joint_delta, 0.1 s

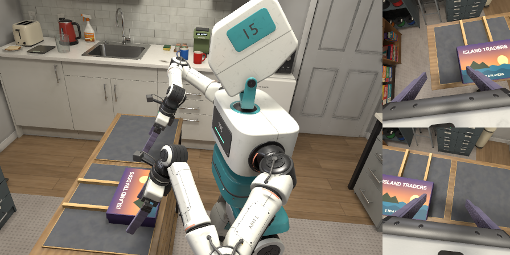R joints 109 60 -96 144 -101 92 98, 378 -235 162, 42 -12 -90, -27 -96 0, 126. L joints 68 45 -55 129 -114 101 57, 446 149 157, 42 -13 -90, -27 -96 1, 128. Torso joints 378. Base. Camera 441 796 854, -20 -83 -51, -98 20 5

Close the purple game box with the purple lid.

R502502502499503503497502 L506512512508521509498500 B500500500
